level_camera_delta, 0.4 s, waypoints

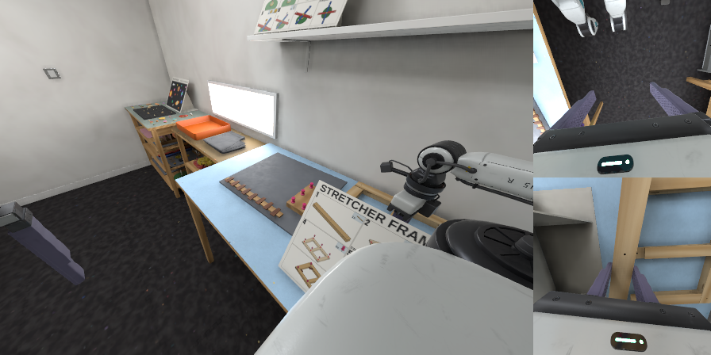R 365 437 331, 0 100 0, 86 0 52, 45. L -332 266 84, 0 100 0, -71 0 -71, 128. Base. Head -45 35. Camera 1353, 0 57 82, 100 0 0

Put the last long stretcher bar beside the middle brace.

R498504460499478500490 L500499500500500500500 B500500500 E500500
